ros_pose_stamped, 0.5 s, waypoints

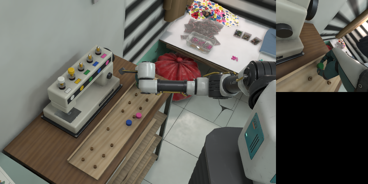R 355 -591 43, 0 0 -100, 4 -100 0, 10, tips 15 29 124, 15 64 125, 6 43 66, -10 41 58, -21 40 53. Base. Camera 439 495 1207, -5 -66 -75, -100 0 7
pose: {position: {x: 0.3553, y: -0.5905, z: 0.0433}, orientation: {x: 1.000, y: 0.020, z: 0.001, w: 0.002}}
gripper: {position: 0.0096}
thumb: {thumb_x: 0.0150, thumb_y: 0.0291, thumb_z: 0.1237}
index: {index_x: 0.0154, index_y: 0.0642, index_z: 0.1247}
middle: {middle_x: 0.0061, middle_y: 0.0432, middle_z: 0.0658}
ring: {ring_x: -0.0097, ring_y: 0.0409, ring_z: 0.0582}
little: {little_x: -0.0213, little_y: 0.0400, little_z: 0.0530}
base: {forward: 0.0000, left: 0.0000, turn_left: 0.000}

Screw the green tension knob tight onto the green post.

pose: {position: {x: 0.3680, y: -0.5772, z: 0.1181}, orientation: {x: 1.000, y: 0.020, z: 0.000, w: 0.001}}
gripper: {position: 0.0000}
thumb: {thumb_x: 0.0161, thumb_y: 0.0440, thumb_z: 0.1192}
index: {index_x: 0.0174, index_y: 0.0498, index_z: 0.1203}
middle: {middle_x: 0.0061, middle_y: 0.0442, middle_z: 0.0629}
ring: {ring_x: -0.0107, ring_y: 0.0420, ring_z: 0.0564}
little: {little_x: -0.0210, little_y: 0.0405, little_z: 0.0522}
